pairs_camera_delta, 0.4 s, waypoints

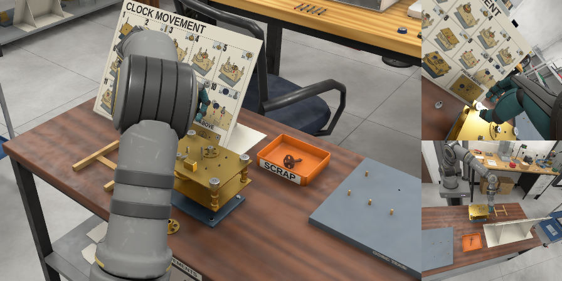R -44 -45 1027, 2 82 57, 76 -38 52, 25, tips 12 20 105, 20 58 105, 6 58 105. Base. Camera 702, -1 -82 -57

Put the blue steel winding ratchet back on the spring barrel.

position x=-53 y=+38 z=-54 rotation rx=-0.5 ry=-13.9 rz=-9.6 grip=-1 thumb thumb_x=+0 thumb_y=+0 thumb_z=+0 index index_x=+0 index_y=+0 index_z=+0 middle middle_x=+0 middle_y=+0 middle_z=+0 | base forward=+0 left=+0 turn_left=+0.0
